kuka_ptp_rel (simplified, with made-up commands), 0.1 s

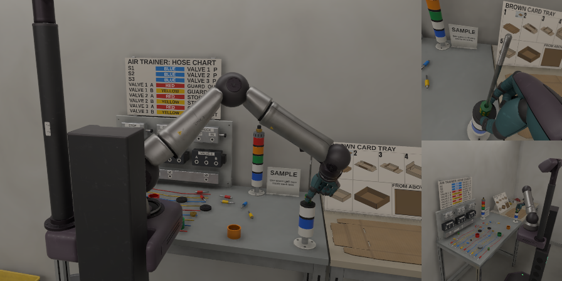R joints 55 52 -29 76 74 71 -77, 370 -479 178, 17 39 -90, 92 -40 0, 16, tips 15 23 124, 16 63 126, 6 44 69, -10 41 61, -22 40 55. Torso joints 761. Base. Camera -801 -381 641, 95 20 -24, 21 -98 1

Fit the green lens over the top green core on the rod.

PTP_REL {A1 0.55, A2 -0.59, A3 -0.99, A4 1.20, A5 0.06, A6 1.11, A7 -1.35}
GRIP(52.5)
SET_thumb({thumb_x 0.0, thumb_y -4.5, thumb_z 0.1})
SET_index({index_x -0.1, index_y 5.5, index_z 0.0})
